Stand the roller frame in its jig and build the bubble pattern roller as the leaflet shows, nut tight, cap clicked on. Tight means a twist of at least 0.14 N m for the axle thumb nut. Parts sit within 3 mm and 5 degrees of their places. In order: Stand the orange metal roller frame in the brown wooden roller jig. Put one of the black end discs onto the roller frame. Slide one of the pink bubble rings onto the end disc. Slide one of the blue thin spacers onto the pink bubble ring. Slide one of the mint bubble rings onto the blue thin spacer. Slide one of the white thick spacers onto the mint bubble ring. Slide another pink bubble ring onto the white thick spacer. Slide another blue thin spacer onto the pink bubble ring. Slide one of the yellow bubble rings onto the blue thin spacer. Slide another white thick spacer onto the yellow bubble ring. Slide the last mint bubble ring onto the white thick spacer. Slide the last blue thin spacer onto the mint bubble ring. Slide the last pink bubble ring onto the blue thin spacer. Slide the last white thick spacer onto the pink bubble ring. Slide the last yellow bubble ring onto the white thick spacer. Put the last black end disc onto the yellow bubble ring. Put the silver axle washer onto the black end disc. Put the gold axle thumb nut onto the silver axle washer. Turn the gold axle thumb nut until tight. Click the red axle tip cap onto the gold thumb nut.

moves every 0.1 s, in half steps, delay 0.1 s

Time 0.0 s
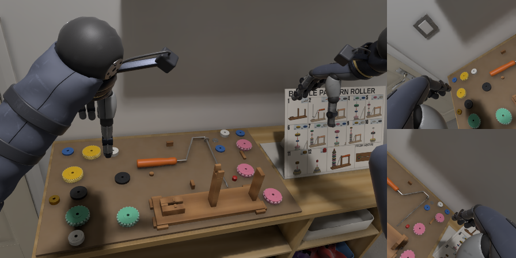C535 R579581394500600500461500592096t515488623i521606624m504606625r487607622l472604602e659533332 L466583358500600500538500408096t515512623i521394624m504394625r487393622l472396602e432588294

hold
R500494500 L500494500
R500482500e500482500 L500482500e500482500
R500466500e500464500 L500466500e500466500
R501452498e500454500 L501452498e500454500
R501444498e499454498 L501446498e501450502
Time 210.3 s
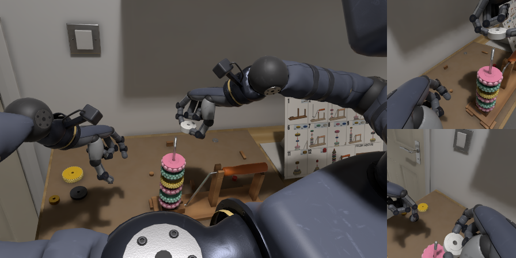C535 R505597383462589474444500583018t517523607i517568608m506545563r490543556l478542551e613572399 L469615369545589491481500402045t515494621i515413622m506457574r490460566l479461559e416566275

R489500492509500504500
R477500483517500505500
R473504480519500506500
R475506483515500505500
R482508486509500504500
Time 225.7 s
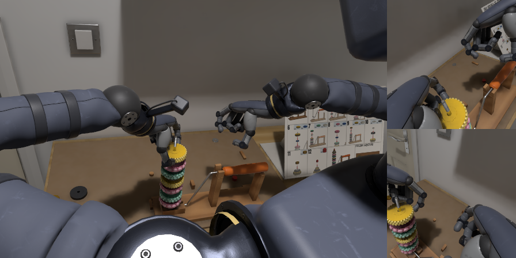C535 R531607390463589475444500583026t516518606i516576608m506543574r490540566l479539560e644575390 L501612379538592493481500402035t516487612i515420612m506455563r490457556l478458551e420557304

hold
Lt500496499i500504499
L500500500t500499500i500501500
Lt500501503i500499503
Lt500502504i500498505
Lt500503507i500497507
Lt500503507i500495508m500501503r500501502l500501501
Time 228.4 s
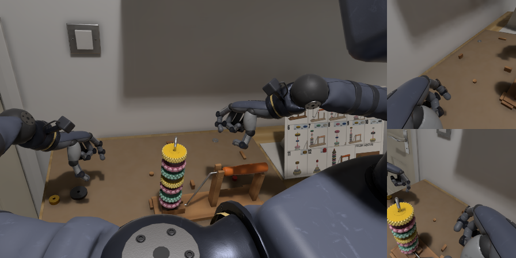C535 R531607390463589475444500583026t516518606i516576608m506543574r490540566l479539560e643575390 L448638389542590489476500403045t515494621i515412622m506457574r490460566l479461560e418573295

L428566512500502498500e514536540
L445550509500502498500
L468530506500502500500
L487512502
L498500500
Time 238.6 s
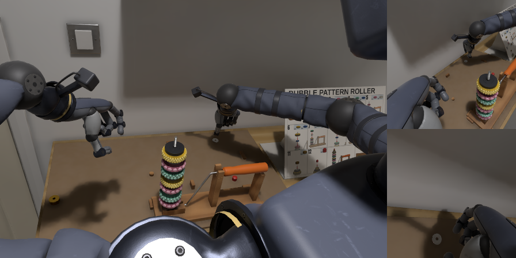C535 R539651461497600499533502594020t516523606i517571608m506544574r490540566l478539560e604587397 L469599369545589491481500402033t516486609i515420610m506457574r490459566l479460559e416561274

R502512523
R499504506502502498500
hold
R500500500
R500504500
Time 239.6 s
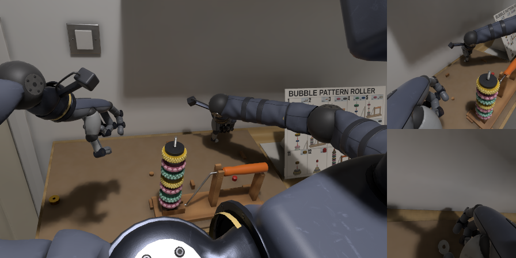C535 R539662466500600500538500592020t516523606i517571608m506544574r490540566l478539560e592591395 L469599369545589491481500402033t516486609i515420610m506457574r490459566l479461560e416561274

R500526498
R502512500
R500504500
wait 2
Rt501505500i501495500
hold
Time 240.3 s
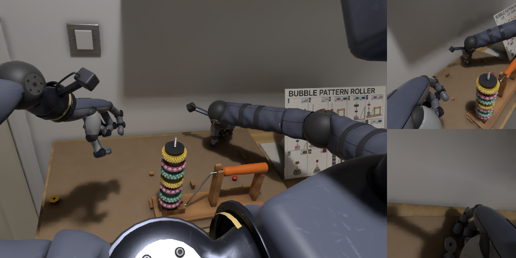C535 R539667466500600500538500592019t516523606i517571607m506544574r490540566l478539560e590594394 L469599369545589491481500402033t516486609i515420610m506457574r490459566l479461560e416561274

hold
Ri500496501
Rt500501500i500496501
Rt500502500i500496501
Rt500503500i500495500
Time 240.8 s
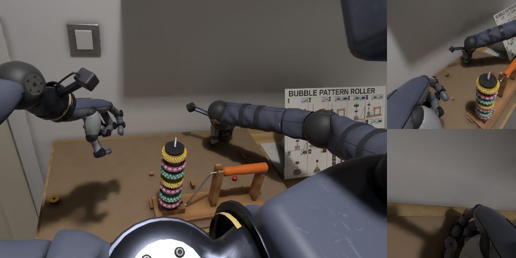C535 R539667466500600500538500592011t517528606i518564607m506544574r490540566l478539560e590594394 L469599369545589491481500402033t516486609i515420610m506457574r490460566l479461560e416561274

Rt500504500i500495500
Rt500501499i500498499m500500499r500500499l501500499
Rt501503498i501497498m500500497r500500497l501500497
R500498498
R500490498t501504498i501495498m500500497r500500497l501500497
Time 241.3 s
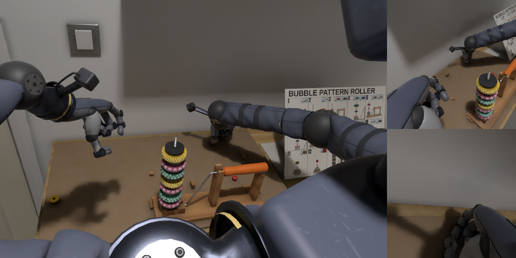C535 R539667466500600500538500592009t517529607i518563607m506544573r490540565l479539559e590594394 L469599369545589491481500402033t516486609i515420610m506457574r490459566l479461560e416561274

R502482500m500500497r500500497l501500497
R502480500
R500468498m500500497r500500497l500500498
R497446495500498500500
R492430480500490500500i501495498m500500497r500501498l500501498e538462516
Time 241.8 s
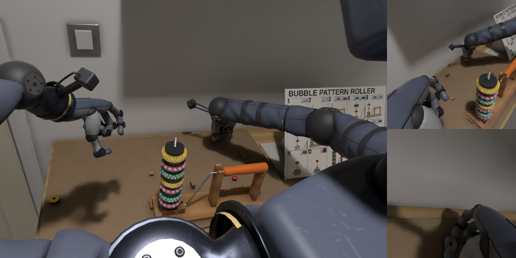C535 R539662465500600500538500592009t518529607i518563608m506544569r490540561l479539555e592592395 L469599369545589491481500402033t516486609i515420610m506457574r490459566l479461560e416561274

R481430453500478500500e552462515
R473434431500468500500e557464511
R469438422500464500500m500501498r500501499l500501499
R467440420498464500500
R466442418498462500500
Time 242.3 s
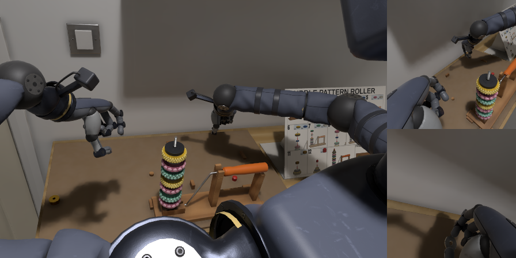C535 R534644453500600501518499598009t518529607i518563608m506544565r490541559l479540553e605583398 L469599369545589491481500402033t516486609i515420610m506457574r490459566l479461560e416561274

R465440420498462500500
R467442418498462500500
R467440418498462500500e516468503
R466440418498462500500e507466504
R465440420498462500500e504470503
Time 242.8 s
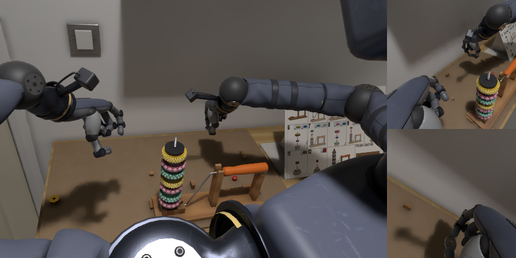C535 R526629431500600501484499599009t518529607i518563608m506545564r490542558l478541552e611576399 L469599369545589491481500402033t516486609i515420610m506457574r490460566l479461560e416561274

R465442420498462500500e500472502
R467442420498462500500e491468502
R467442420500462500500
R467440420500462500500
R465438422498462500500
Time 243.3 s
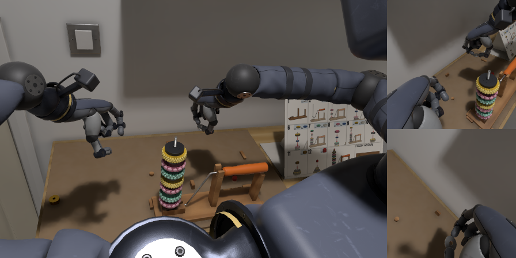C535 R517613410500600501451500587009t518530607i518563608m506545564r490542558l478541552e610568400 L469600369545589491481500402033t516486609i515420610m506457574r490459566l479461560e416561274

R465442420498464500500
R463444419498464500500
R464458427500472500500
R468480445500484502500e462482496
R476496467
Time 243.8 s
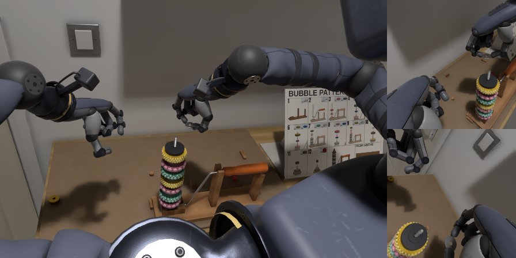C535 R507599389500600501426500567009t518530607i518563608m506545564r490542558l478541552e601561400 L469599369545589491481500402033t516486609i515420610m506457574r490460566l479461560e416561274

hold
R498502498
hold
hold
R493500493501500496500
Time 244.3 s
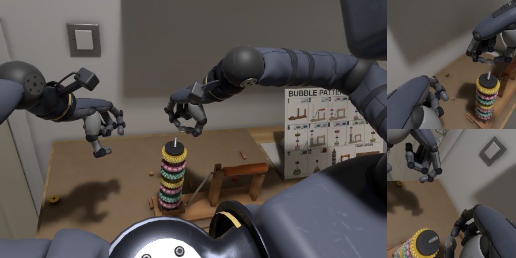C535 R504598384500600500425499566009t518530607i518563608m506545564r490542558l478541552e598560399 L469599369545589491481500402033t516486609i515420610m506457574r490460566l479461560e416561274

R487500483503500495500
R484500480505500495500
R485502483505500497500
R490504488
R495506493
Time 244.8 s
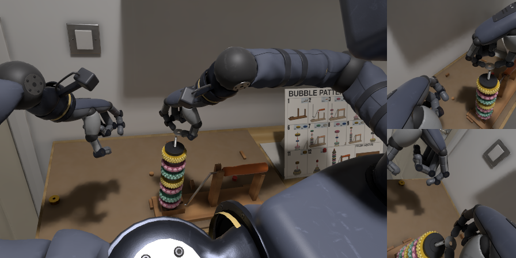C535 R501599381503600503425500566009t518530606i518563608m506545564r490542558l478541552e592558398 L469599369545589491481500402033t516486609i515420610m506457574r490460566l479461560e416561274

R499506496
R498506498
R498506500
R500508500
R500508500
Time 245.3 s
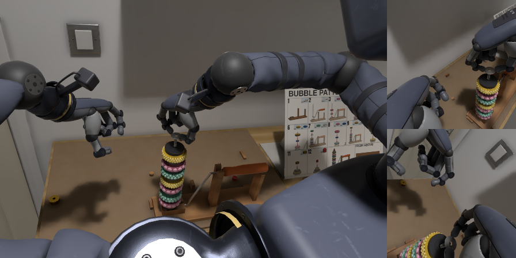C535 R501600380503600503424500566009t518530606i518563608m506545564r490542558l478541552e591559398 L469599369545589491481500402033t516486609i515420610m506457574r490460566l479461560e416561274

R502508500
hold
hold
hold
R500512500
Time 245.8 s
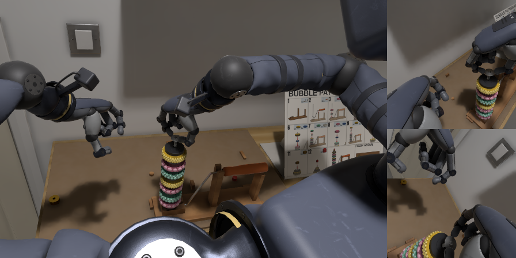C535 R501602380503600503425500566009t518530606i518563608m506545564r490542558l478541552e591560398 L469599369545589491481500402033t516486609i515420610m506457574r490459566l479461560e416561274

R500524500
R500528498
R500526500
R500516500
hold
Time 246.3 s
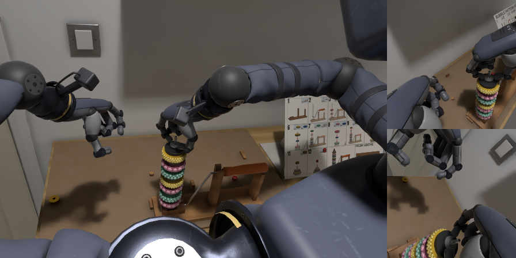C535 R501607380503600503424500566009t518530606i518563608m506545564r490542558l478541552e591563399 L469599369545589491481500402033t516486609i515420610m506457574r490459566l479461560e416561274

hold
Rt499502499i500496499 L487516505503506505500t501496497i501504497
Rt500501500i500499500 L471534511505514507500t501495497i501505497
Rt500499500i500501500 L454552513506520511500i501505498
R500498500t500497500i500502500 L446564516509524514500t500495499i500505500
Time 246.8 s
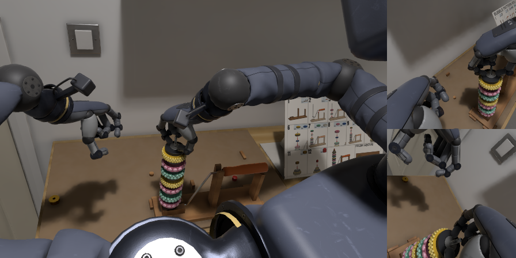C535 R501608380503600503424500566009t518530607i518563608m506545564r490542558l478541552e591564399 L466603370542590491476501403028t516483607i516423608m506457574r490460566l479461560e416562275

R500484500t500496501i500504500 L441570519511526516500t500498500i500502500r500500499
R504466501t499495500i499506500m500499504r500499502l500499502 L439570518511528516500t500498500i500502500e500504529
R517450505495500505500m500500506r500499504l501497503 L440570516511528516500i500502500
R534446513490500510500m500500506l500499505e552482504 L439570518511528516500t500497499i501505499m500500498r500500498l500499498
R555462521482500517500m500500505l500500504 L441570519509528516500t500501500i500501500m500500501r500500501l500499500
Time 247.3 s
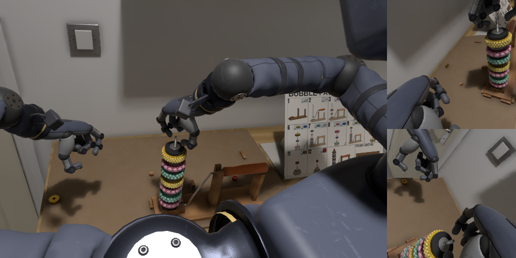C535 R502601380502600502425500566018t517524607i517569608m506544568r490541560l479539554e593561399 L450621375527596491453504412022t516479606i517428607m506457574r490460566l479461560e416564281

R570486526475500522500m500499504r500500502l500500502 L443568519511528516500t500500501i500499500m500500501r500500501l500500501
R578500528473500523500r500500502l500500502 L444570517511528516500t500500501
R578500528473500523500 L442572517511528516500
R576500527473500523500m500500501r500500502l501500502 L440570516511526516500
R572502527473500521500r500500502 L440568514511526516500e509522547
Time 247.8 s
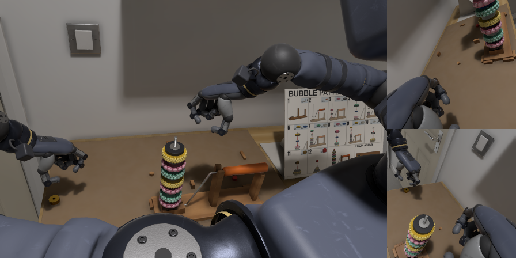C535 R519596386483597482425500566018t517523607i517570608m506543574r490541564l478539558e622569398 L434640379511599495432504427021t516478607i517428607m506457574r490460566l479461560e417570292

R557502522478500518500 L453554513507522514500e510518541
R540502516485500513500 L467538510506514511500
R521502508493500507500 L483520503503508507500
R506500501 L494506501502502502500
hold
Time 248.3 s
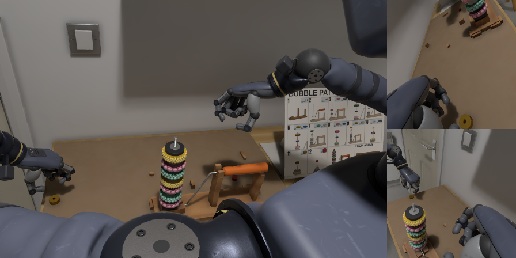C535 R531597391470589466425500566018t517523607i517570608m506543574r490541565l479539560e643575390 L423653382500600500421500439021t516478607i517428607m506457574r490460566l479461560e419575300

hold
L500522500
L500544500
L500556498
L500552500
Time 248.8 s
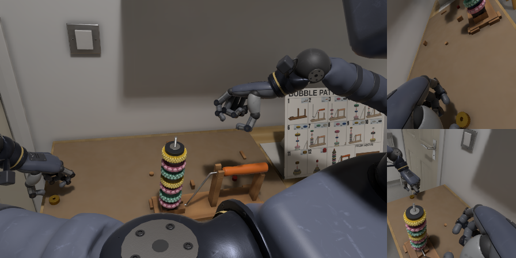C535 R531596390470589466425500566018t517523607i517570608m506543574r490541565l479539560e642575390 L422657382500600500421500439021t516478607i517428607m506457574r490460566l479461560e419578301

L500540500
L502524500
L500510500
hold
L500500500
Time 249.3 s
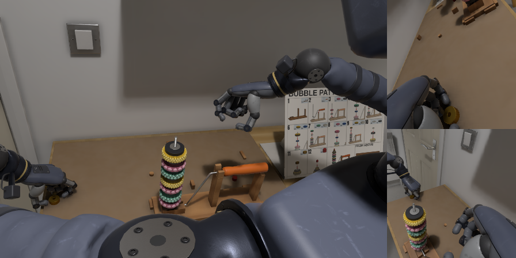C535 R531596390470589466425500566018t517523607i517570608m506543574r490541565l479539560e642575390 L422666382500600500421500439021t516478607i517428607m506457574r490460566l479461560e421583304

hold
Lt501495500i500504501
hold
L498500500i501505500
L498500502i501506500
Lt500499500
Li500501500
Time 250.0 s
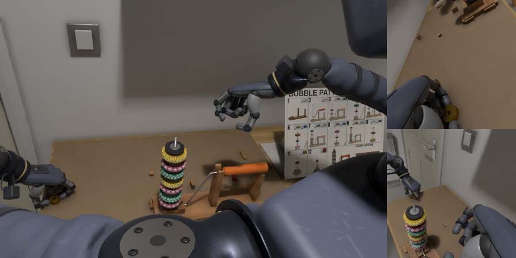C535 R531596390470589466425500566018t517523607i517570608m506543574r490541565l479539560e642575390 L422666383500600500421500439013t517473607i518434608m506457574r490460566l479461560e421583304

Lt500498498i500503498m500500499r500500499l500500499
Lt500493496i501508495m500500497r500500497l501500497
Lt501489495i502512494
Li502510495m500500497r500500497l501500497
Lt501488496i502512495m500500497r500500497l501500497
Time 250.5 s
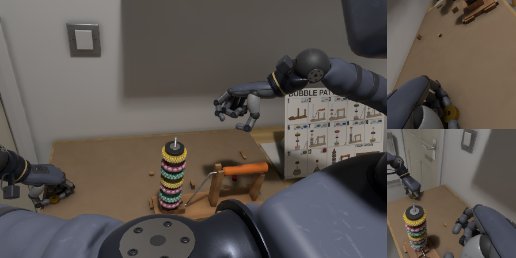C535 R531596390470589466425500566018t517523607i517570608m506543574r490541565l479539560e642575390 L422667383500600500421500439011t517472606i518436607m506457572r490460564l479461557e421583304

Lm500500497
L500496500m500500497r500500497l500500498
L500482500t501488495i502513494m500500497l500500498
L502464498m500500497r500499497l500500498e492474490
L508442500
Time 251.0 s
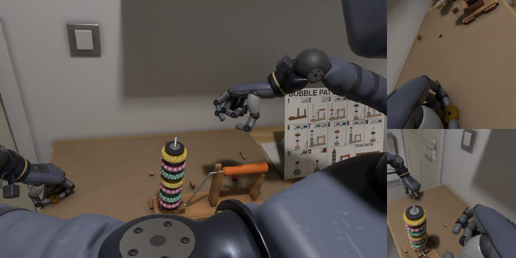C535 R531596390470589466425500566018t517523607i517570608m506543574r490541565l479539560e642575390 L422665383500600500421500439010t517472607i518436608m506457567r490460560l479461554e421582304

L518426500m500500497r500499498l500499499
L542422502500502500500
L564426507
L578432507m500499499r499499499l500499499e494464489
L582434508498502500500e497462495
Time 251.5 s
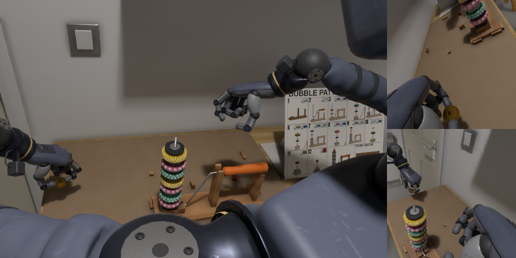C535 R531596390470589466425500566018t517523607i517570608m506543574r490541565l479539560e642575390 L430647383500600500420500440010t517472607i518436608m506456563r490459557l479460552e418573298

L582434508
L582434508500502498500m500499500r500499499l500499499
L582434506500502498500
L582434506500504500500
L582434508e506468520
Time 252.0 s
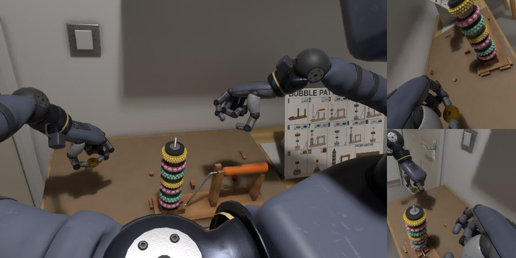C535 R531596390470589466425500566018t517523607i517570608m506543574r490541565l479539560e642576390 L452630386500600500419500441011t517472607i518436608m506455563r490458556l478458551e418565298

L582436508e508464522
L582436508500502498500e509466524
L582434506e513466529
L582434508500502500500
L582434506500502500500
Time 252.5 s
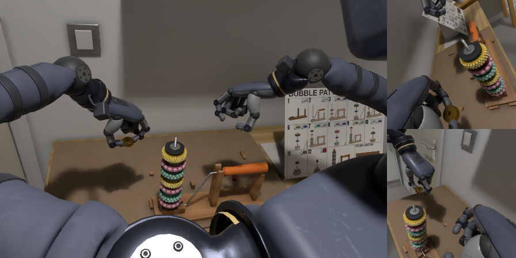C535 R531596390470589466425500566018t517523607i517570608m506543574r490541565l479539560e642576390 L474613388500600500418500443011t517472607i518436608m506455563r490457556l478458551e420556305

L583436504
L580442500500502498500e524462535
L562464484e517466518
L538486473e506482501
L516498479
